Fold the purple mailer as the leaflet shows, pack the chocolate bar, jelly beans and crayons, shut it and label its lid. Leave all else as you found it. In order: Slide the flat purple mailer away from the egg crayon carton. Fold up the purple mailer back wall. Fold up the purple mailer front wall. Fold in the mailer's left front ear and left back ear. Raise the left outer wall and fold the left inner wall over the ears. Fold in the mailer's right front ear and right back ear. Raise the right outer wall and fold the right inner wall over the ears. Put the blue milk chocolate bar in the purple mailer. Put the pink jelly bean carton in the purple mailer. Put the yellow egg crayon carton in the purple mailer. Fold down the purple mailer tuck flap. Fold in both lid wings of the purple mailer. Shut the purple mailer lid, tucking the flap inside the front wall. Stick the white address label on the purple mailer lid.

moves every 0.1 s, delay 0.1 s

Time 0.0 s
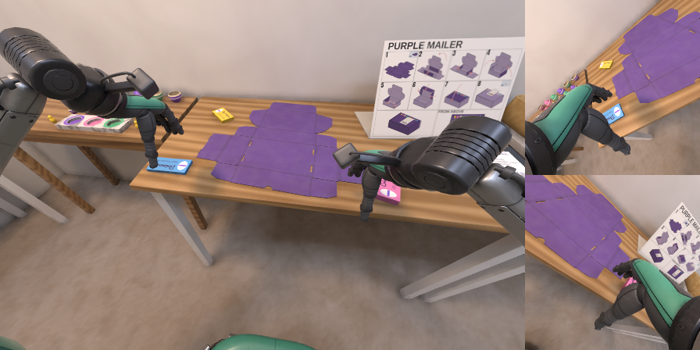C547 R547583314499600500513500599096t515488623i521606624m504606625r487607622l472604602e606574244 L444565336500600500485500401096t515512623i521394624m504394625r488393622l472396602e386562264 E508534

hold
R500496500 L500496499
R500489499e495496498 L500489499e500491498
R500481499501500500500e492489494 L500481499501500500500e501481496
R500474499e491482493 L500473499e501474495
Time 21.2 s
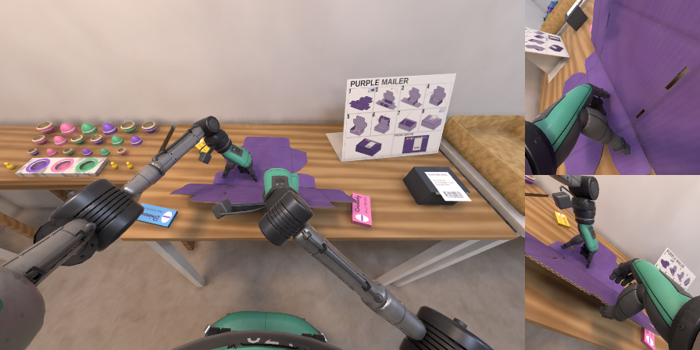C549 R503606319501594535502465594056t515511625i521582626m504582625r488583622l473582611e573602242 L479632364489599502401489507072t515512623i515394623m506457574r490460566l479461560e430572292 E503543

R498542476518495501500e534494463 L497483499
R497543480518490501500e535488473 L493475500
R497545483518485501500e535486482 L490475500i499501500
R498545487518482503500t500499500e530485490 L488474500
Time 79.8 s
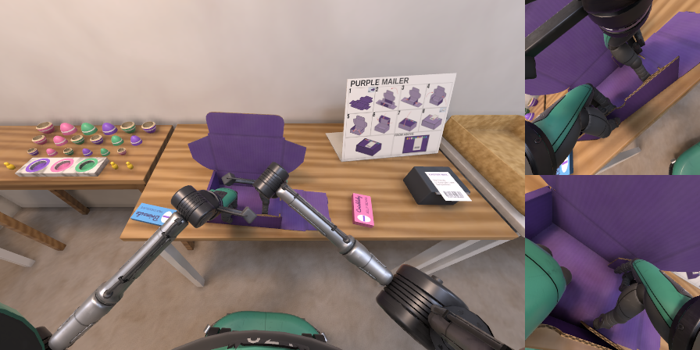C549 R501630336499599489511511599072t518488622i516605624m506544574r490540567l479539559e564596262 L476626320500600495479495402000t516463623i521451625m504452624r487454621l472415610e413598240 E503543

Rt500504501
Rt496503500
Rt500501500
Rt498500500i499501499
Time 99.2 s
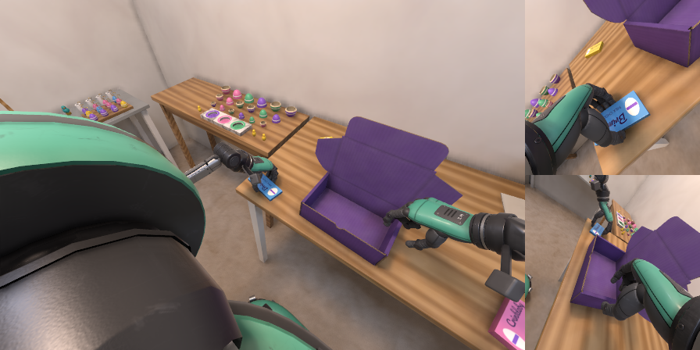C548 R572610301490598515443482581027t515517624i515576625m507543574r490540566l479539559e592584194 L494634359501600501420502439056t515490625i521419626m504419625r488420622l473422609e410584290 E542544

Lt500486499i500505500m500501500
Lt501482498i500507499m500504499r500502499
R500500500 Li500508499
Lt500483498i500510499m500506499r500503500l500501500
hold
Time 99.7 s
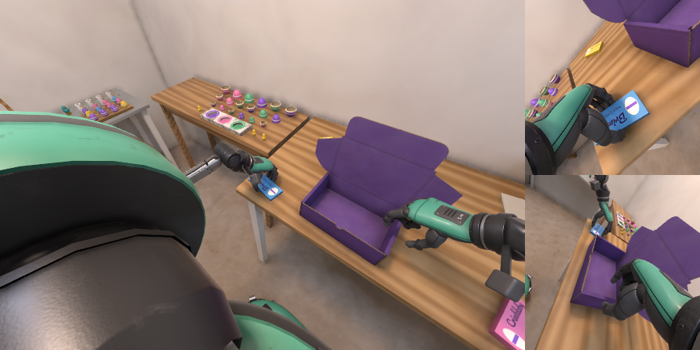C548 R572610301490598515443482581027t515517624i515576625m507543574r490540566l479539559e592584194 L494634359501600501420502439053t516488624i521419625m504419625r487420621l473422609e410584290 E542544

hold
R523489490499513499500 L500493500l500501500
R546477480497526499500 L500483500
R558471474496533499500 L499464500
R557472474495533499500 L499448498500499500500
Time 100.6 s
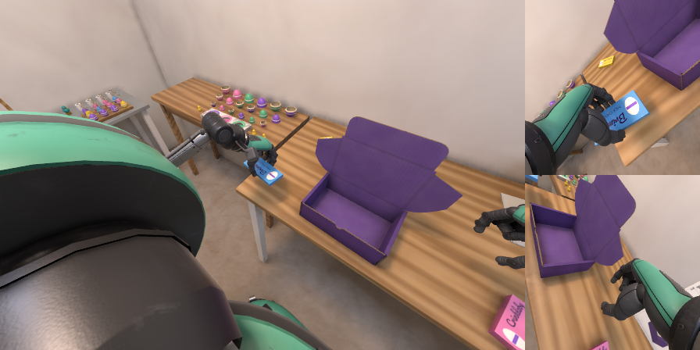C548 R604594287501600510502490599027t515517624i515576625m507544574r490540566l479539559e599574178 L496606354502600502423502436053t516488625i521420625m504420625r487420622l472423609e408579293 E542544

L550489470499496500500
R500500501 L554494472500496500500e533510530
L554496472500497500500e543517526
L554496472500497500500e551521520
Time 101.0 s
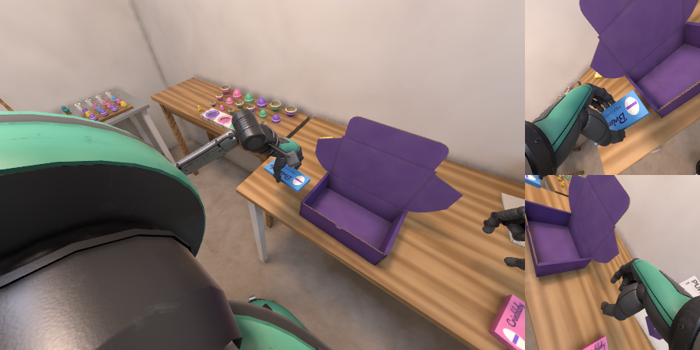C548 R605594287501600509503491600027t515517624i515576625m507544574r490540566l479539559e599574178 L514602343501600501427502432053t516488625i521420625m504420625r487420622l472423609e415580302 E542544

L554496471500497499500
L555496471500498499500
L555498471499498499500
L554500473500498500500
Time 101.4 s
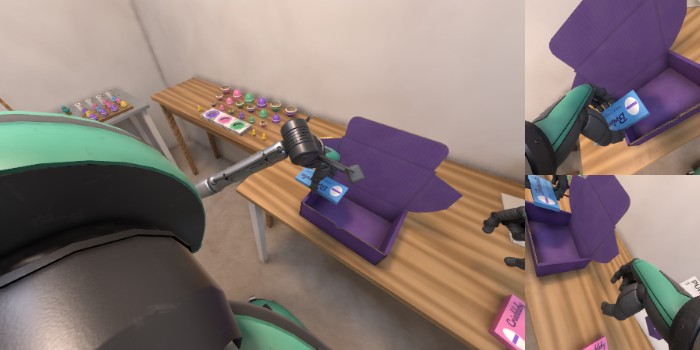C548 R604594287501600509503491600027t515517624i515576625m507544574r490540566l479539559e599574178 L537601331501600501429502429053t516488625i521420625m504420625r487420622l472423609e438589309 E542544

L548512477500498500500
L540524483500498499500
L524533491
L510533499
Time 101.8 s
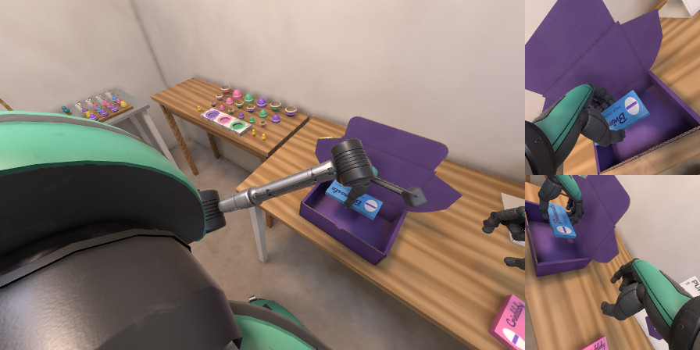C548 R604594287501600509502491600027t515517624i515576625m507544574r490540566l479539559e598574178 L556609322501600501432502427053t516488625i521420625m504420625r487420622l472423609e459594306 E542544

L501522502
L499508502
L499501500500500500500
R500500499 L499500500t499483498
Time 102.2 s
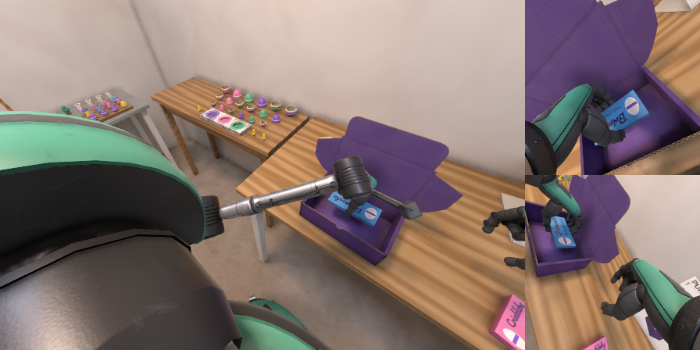C548 R604594287501600509502491600027t515517624i515576625m507544574r490540566l479539559e599574178 L557615323502600501432502427053t516488625i521420625m504420625r487420622l472423609e458595305 E542544

L500503500
L500517501
L501533502500499500500
L501536502
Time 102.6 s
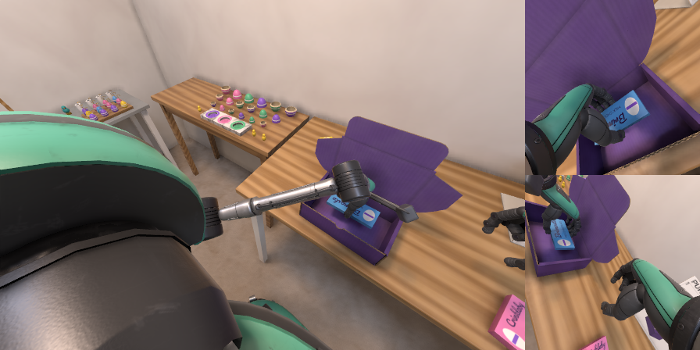C548 R604594287501600509502491600027t515517624i515576625m507544574r490540566l479539559e599574178 L557622323501600501432502427053t515488624i521420625m504420625r487420622l472423609e457596303 E542544

L501529501
L501521500
L500516500
L500509500
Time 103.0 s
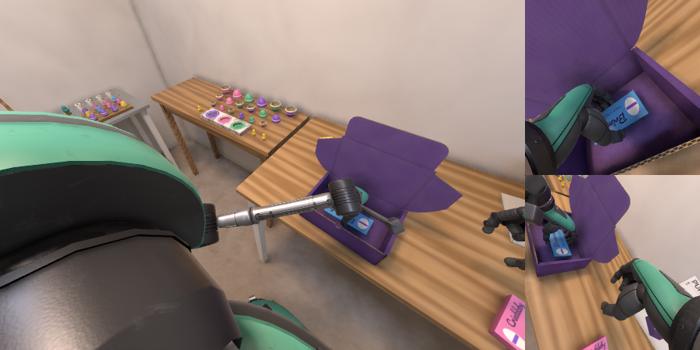C548 R604594287501600509502491600027t515517624i515576625m507544574r490540566l479539559e599574178 L557632323501600501432502427053t515488624i521420625m504420625r487420622l472423609e455597301 E542544

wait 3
Lt500491499i500504500m500502500r500501500
Lt500499500i500500501m500500501r500500501
Lt500501500i500499500m500499500r500499500l500499500
Lt500501500i500498500m500498500r500498500l500498500
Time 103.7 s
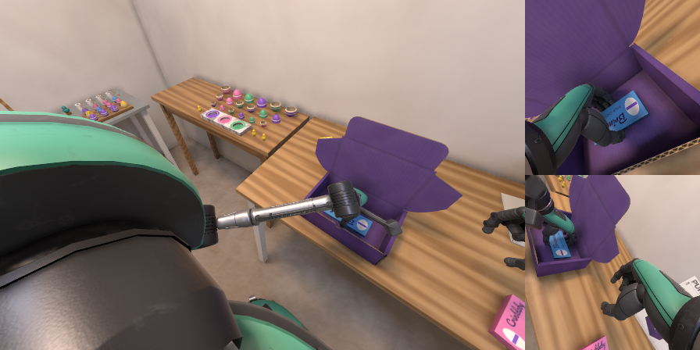C548 R604594287501600509502491600027t515517624i515576625m507544574r490540566l479539559e599574178 L558632324502600501432502427056t515489624i521418626m504418625r487419622l472423609e455597301 E542544

Lt500502500i500498499m500498499r500497499l500497500
Lt500503500i500497500m500497500r500497500l500496500
Lt500509500i500492500m500492500r500492500l500488500
Lt500515499i500489500m500489500r500489500l500485498
Lt500515499
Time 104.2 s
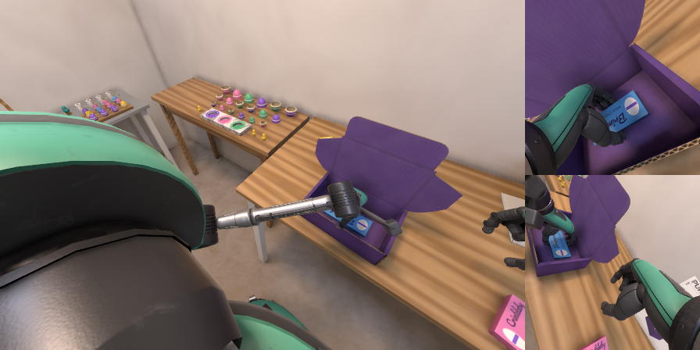C548 R604594287501600509502491600027t515517624i515576625m507544574r490540566l479539559e599574178 L558632324501600501432502427071t515497624i521410626m504410625r487410622l472410609e455597301 E542544

Lt500511499l500494498
Lt500501500r500498500
Lt500496501
hold
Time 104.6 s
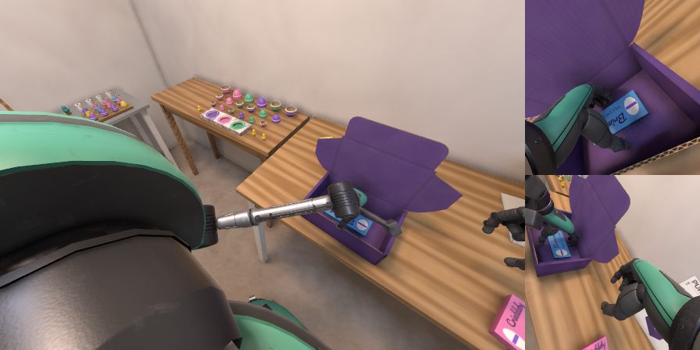C548 R604594287501600509502491600027t515517624i515576625m507544574r490540566l479539559e599574178 L558633323501600501432502427084t515505624i521406625m504406625r487405622l472405607e455597301 E542544

hold
L500486500t500498500e502497506
L500461500e506494511
L500441501501500499500e510492514
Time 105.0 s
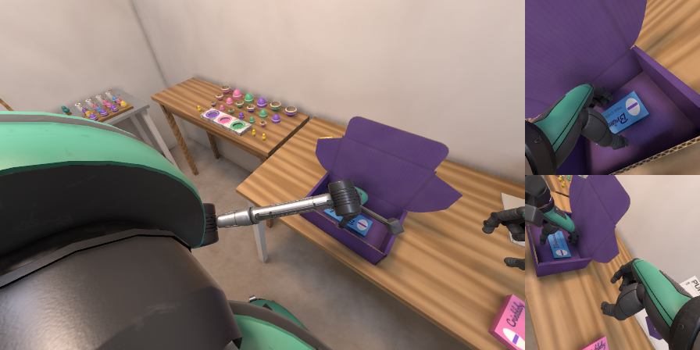C548 R604594287501600509502491600027t515517624i515576625m507544574r490540566l479539559e599574178 L558629323502600501432502427080t515501625i521406625m504406625r487405622l472405607e455597301 E542544

L498435500502501499500
L494435500503502497500
L490436500505504494500
L487437500506506492500
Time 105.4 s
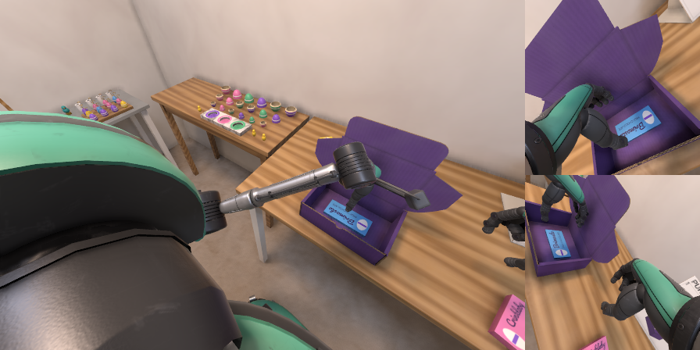C548 R604594287501600509502491600027t515517624i515576625m507544574r490540566l479539559e599574178 L556602324505600505431507428079t515501624i521406625m504406625r487405622l472405607e459594307 E542544

L485437500508507491500
L484438501509507490500
L484438502509507490500
L488440508509507490500
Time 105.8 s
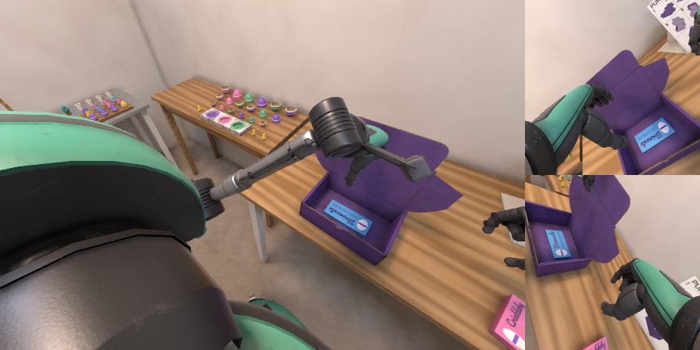C548 R604594287501600509502491600027t515517624i515576625m507544574r490540566l479539559e599574178 L550576324520597515427525437080t515501624i521406625m504406625r487405622l472405607e457590312 E542544

L495444519508507490500e501484518
L505453533507506492500
L515465546505504494500
L522474553504503495500
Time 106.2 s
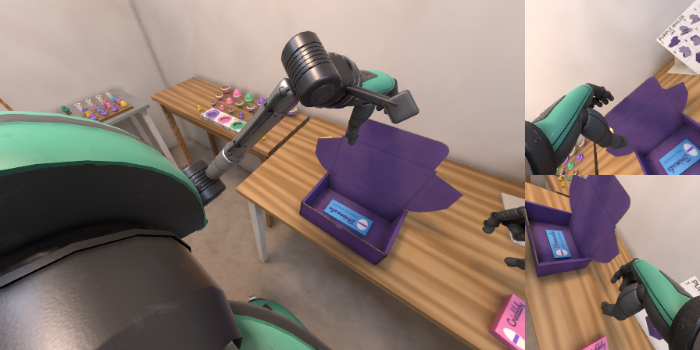C548 R604594287501600509502491600027t515517624i515576625m507544574r490540566l479539559e599574178 L551553337534591524425542448080t515501624i521406625m504406625r487405622l472405607e459581321 E542544

L525478555503502495500
L525479555504502495500
L525480555504502496500
L519484543503501497500
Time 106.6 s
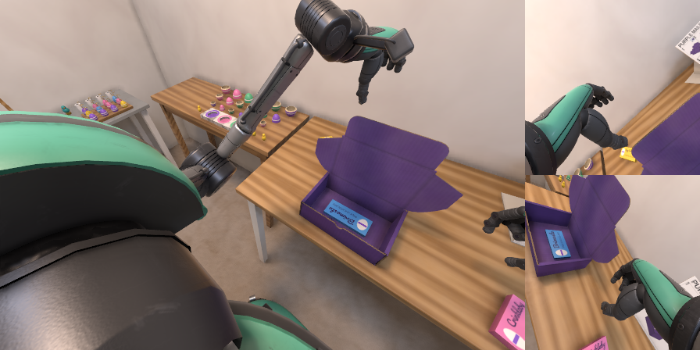C548 R604594287501600509502491600027t515517624i515576625m507544574r490540566l479539559e599574178 L562544360540588527426548453080t515501624i521406625m504406625r487405622l472405607e466574326 E542544

L510492522
L503499506501500499500
L500501500
hold
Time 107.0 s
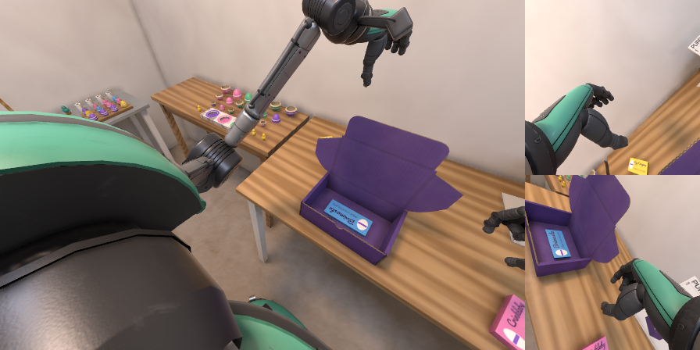C548 R604594287501600509502491600027t515517624i515576625m507544574r490540566l479539559e599574178 L565542366542587528427550454080t515501624i521406625m504406625r487405622l472405607e468572327 E542544

B500503496
B502512484
B504526467
B506539450
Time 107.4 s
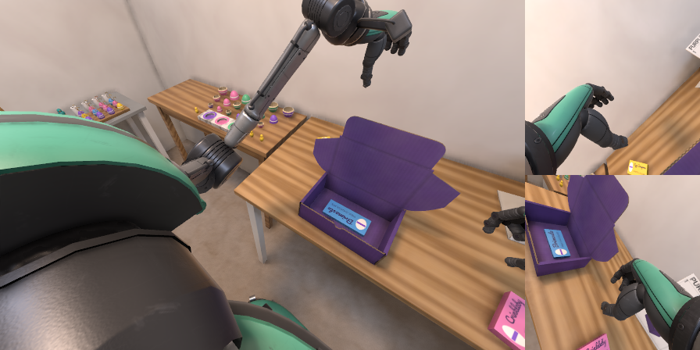C548 R604594287501600510503490599027t515517624i515576625m507544574r490540566l479539559e599574180 L564541366541587528427550454080t515501624i521406625m504406625r487405622l472405607e467572327 E542544

B508548439
B509553432
B510555430
B509552432
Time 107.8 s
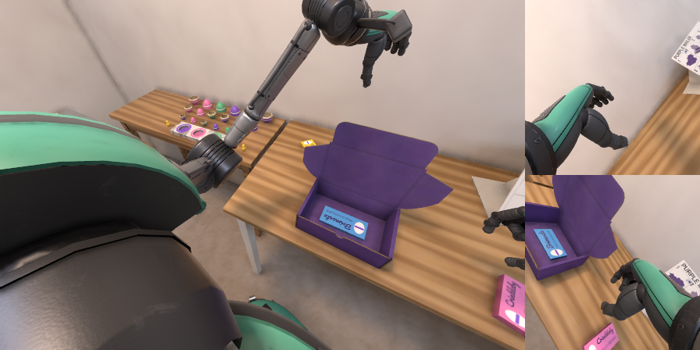C548 R605594287501600509502491600027t515517624i515576625m507544574r490540566l479539559e603574179 L565542366542586528427550454080t515501624i521406625m504406625r487405622l472405607e468572324 E542544

B508545441
B505535454
B503522470
hold
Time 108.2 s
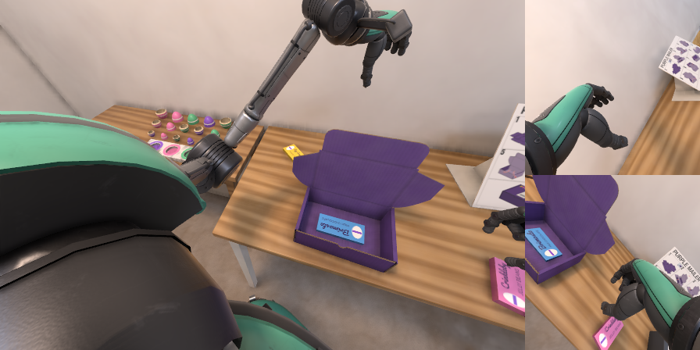C548 R605594286501600509502491600027t515517624i515576625m507544574r490540566l479539559e600574177 L565542366542587528427550454080t515501624i521406625m504406625r487405622l472405607e469572326 E542544

hold
hold
hold
hold
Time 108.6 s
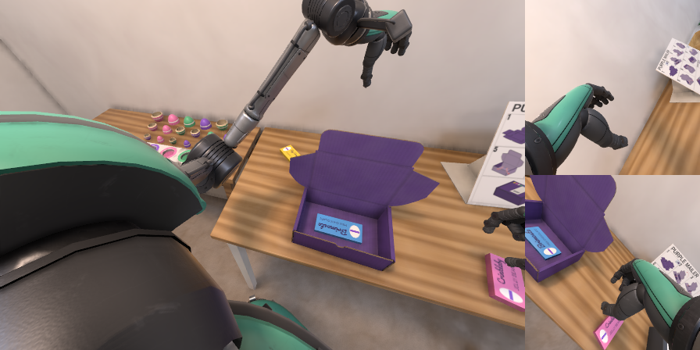C548 R604594287501600510503490600027t515517624i515576625m507544574r490540566l479539559e598574179 L564542366541587528427550454080t515501624i521406625m504406625r487405622l472405607e468572328 E542544

hold
E491500
E470498
E439497
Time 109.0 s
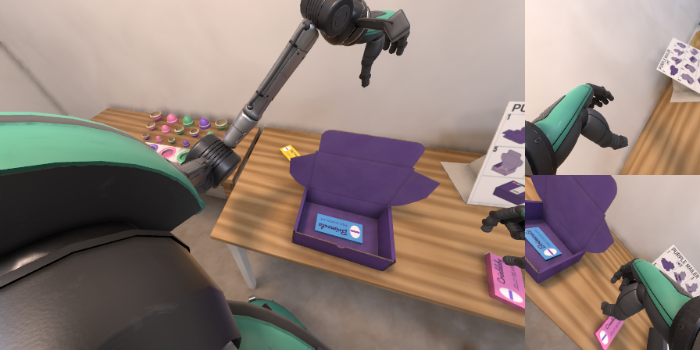C548 R604594288501600509501491600027t515517624i515576625m507544574r490540566l479539559e600574179 L562542367541587528427550453080t515501624i521406625m504406625r487405622l472405607e467572326 E541544

E405495
E376493
E355492
E346492
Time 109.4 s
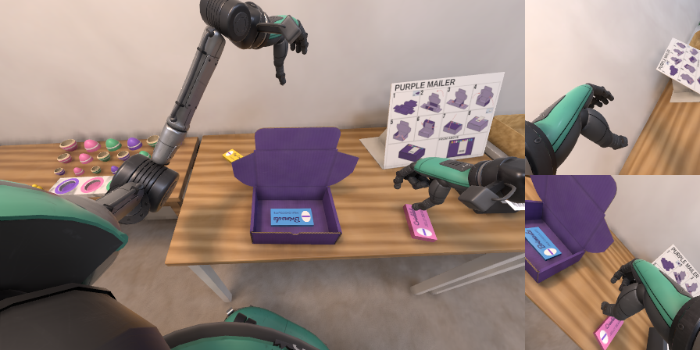C548 R566594329496600509456491589027t515517624i515576625m507544574r490540566l479539559e611574230 L494542380524587544457550425080t515501624i521406625m504406625r487405622l472405607e426572301 E514543

E349492
E364493
E389494
E423496
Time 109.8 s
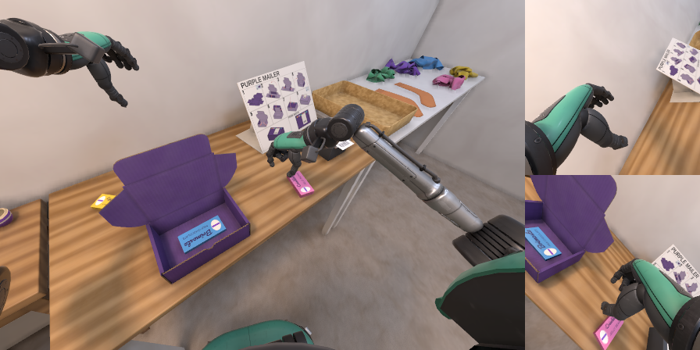C546 R499595349492600505414491550027t515517624i515576625m507544574r490540566l479539559e592575292 L410543351495587550506550414080t515501624i521406625m504406625r487405622l472405607e399573248 E480541

hold
hold
hold
hold
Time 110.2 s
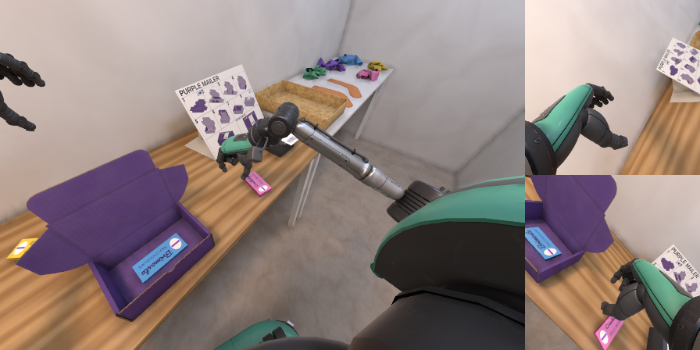C545 R481595347491600504407491536027t515517624i515576625m507544574r490540566l479539559e581575305 L393543337488587549518550415080t515501624i521406625m504406625r487405622l472405607e397573233 E472540

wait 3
Rt500499501i500501501
Rt500494502i500508502m499500510r500500503l500499501
Rt500484501i503518501m498508529r500499521l502496511
Rt500476499i505522499m498535546r498522548l499507536
Rt500477498i505519498m498555540r496557551l495538547
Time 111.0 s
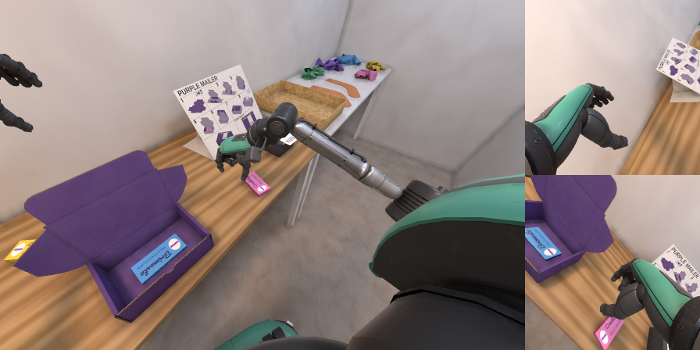C545 R481595347491600504407491536038t515511626i516585627m506543586r490539572l479538562e581575305 L393543336488587549518550415080t515501624i521406625m504406625r487405622l472405607e397573233 E472540

Ri503512498m499549521r497560533l491565530
Ri501506498m500529505r500542509l494554509
Rm500515499r501520499l499529495
Rt500499500r501510498l500511495
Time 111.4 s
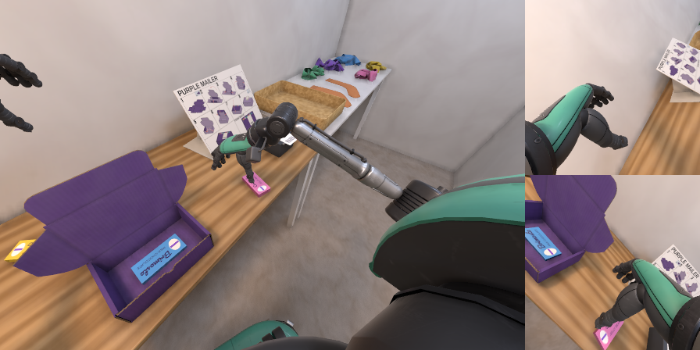C545 R481595347492600504407491536096t515489623i521604625m504599626r487597623l472593607e581575305 L393543336488587549518550415080t515501624i521406625m504406625r487405622l472405607e397573233 E472540

R501501501500503500500t500508501i500498500m500496499r500499499l500499500
R504504506500514501500t500509501i501498500m500495500r500492499l500497502
R506508511499525502500t500506501m500494500r500495500
R508510513499530503500t500504501m500495501r500495500
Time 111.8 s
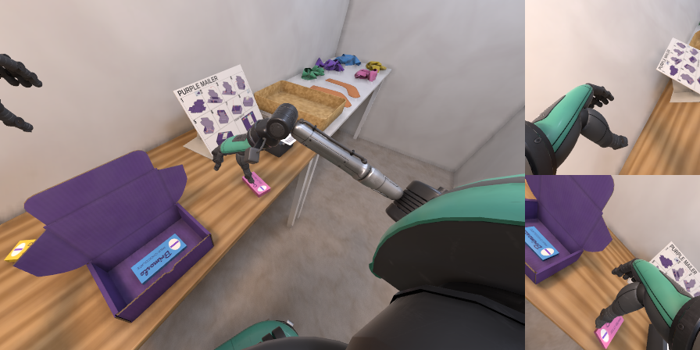C545 R482596349491599505413490548089t515494624i521596627m504600625r488599622l473597606e582577303 L393543336488587549518550415080t515501624i521406625m504406625r487405622l472405607e397573233 E472540

R508510513499531503500m500495500
R508510514499531503500i500504498
R507510514499531503500t500500499i500509498
R507510514499531502500i500507498m500499500
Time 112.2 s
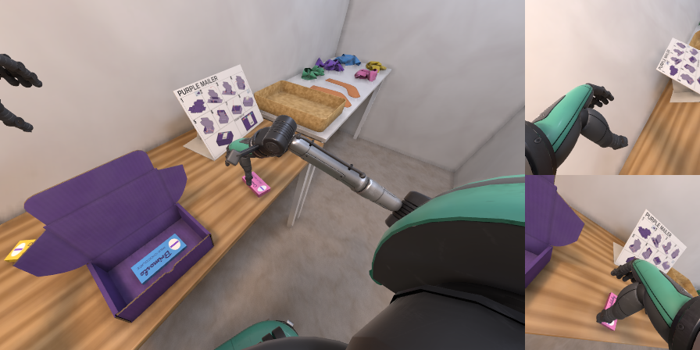C545 R485601355489599507442488581083t515497625i521595627m504595625r488596622l473596606e580582300 L393543336488587549518550415080t515501624i521406625m504406625r487405622l472405607e397573233 E472540

R508510513499531502500t500505501i500503499m500498500
R508510513499531502500t500501500i500500499m500501500
R508511514499531502500m500501500
R508510514499531502500
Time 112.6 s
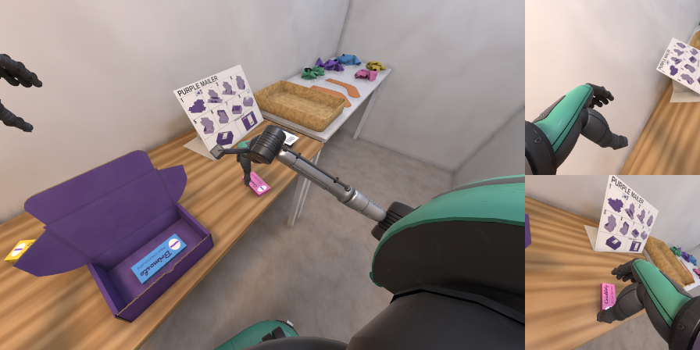C545 R488604359489599509477489597081t515500625i521597627m504594625r488596622l473596606e574586298 L393543336488587549518550415080t515501624i521406625m504406625r487405622l472405607e397573233 E472540

R508510514499531502500
R507510514499531502500i500504498
R507511514499531502500i500505498l500502499
R507510514499531502500t500504500i500506498m500499500
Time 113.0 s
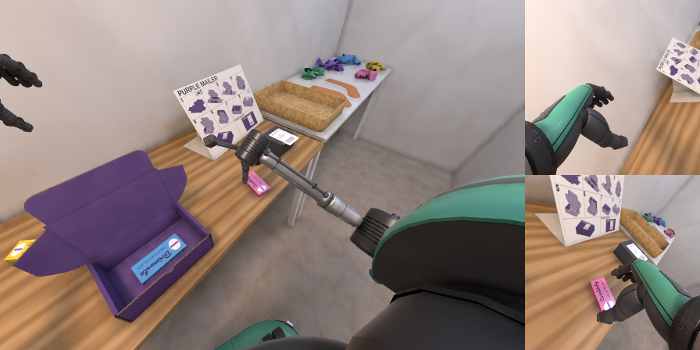C545 R491609365490599511522491597082t515498625i521595627m504595625r488596622l473596606e563591298 L393543336488587549518550415080t515501624i521406625m504406625r487405622l472405607e397573233 E472540

R508511514499531502500t500500499m501500500l499500500
R508512514499531502500i500503498m501500500l500499500
R507515513499529502500t500498500m500500501l500500501e473498504
R505521510499522502500t500499500m499500500l500499500e481499502
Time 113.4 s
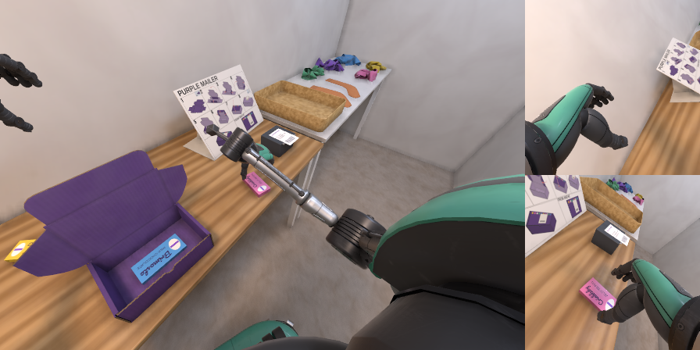C545 R495614371493599513562494578081t515500624i521596627m504595625r488596622l472597606e551592298 L393543336488587549518550415080t515501624i521406625m504406625r487405622l472405607e397573233 E472540

R503525506500514501500e489501499
R502518502e495502497
R501505500500502500500t500502501i501508498
Rt500507501i500505499m500498500
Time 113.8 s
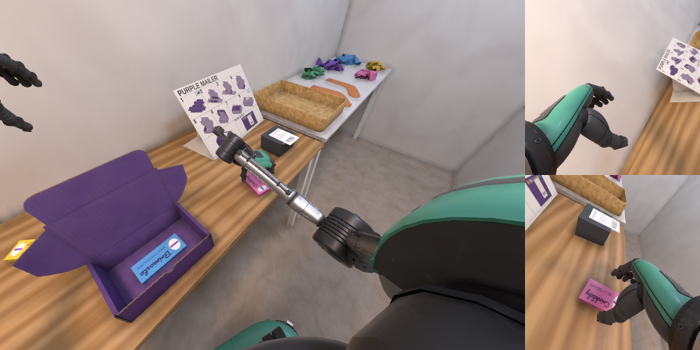C545 R496622374494599514578496562081t515499624i520595627m504595625r488596622l473593608e545592298 L393543336488587549518550415080t515501624i521406625m504406625r487405622l472405607e397573233 E472540

Rt500499500i500503498m501500500
R500500500
Ri500498499m500501500
R501500501t500499500i501500500
